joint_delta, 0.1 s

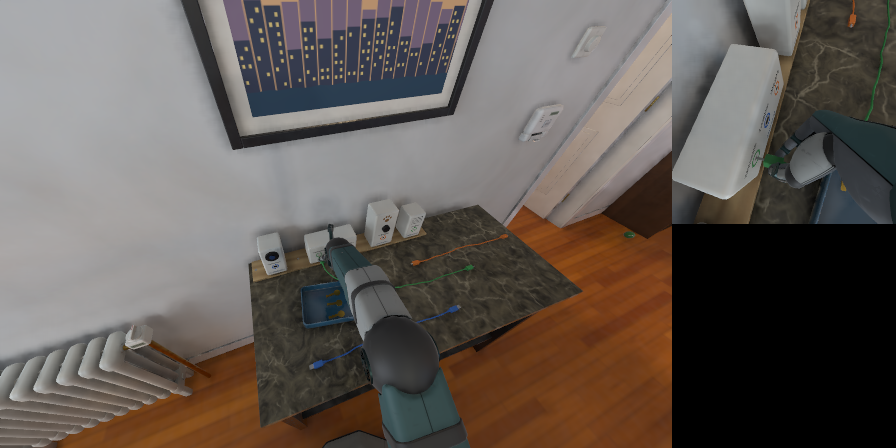R joints -89 60 63 32 111, 46 750 65, -55 54 -64, 74 -3 -67, 3, tips 15 33 124, 17 58 126, 6 45 63. Torso joints 575. Base. Head 75 45. Camera -39 252 769, 18 68 -71, 97 -26 0

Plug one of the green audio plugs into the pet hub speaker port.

R499512477510501497t502513496i502485495m500500500 B500500500
